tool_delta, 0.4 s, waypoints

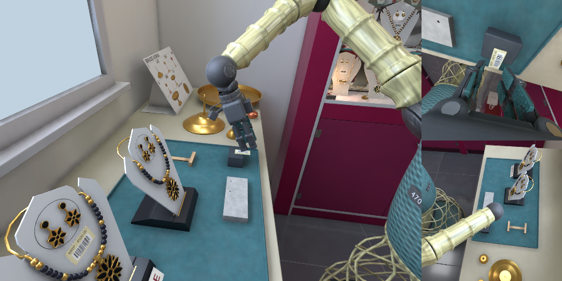R 131 364 637, 42 91 -7, 14 1 99, 36. Base. Camera 457, 2 50 87, 100 -4 0

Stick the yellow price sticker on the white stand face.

R499502523499500500500 B500500500
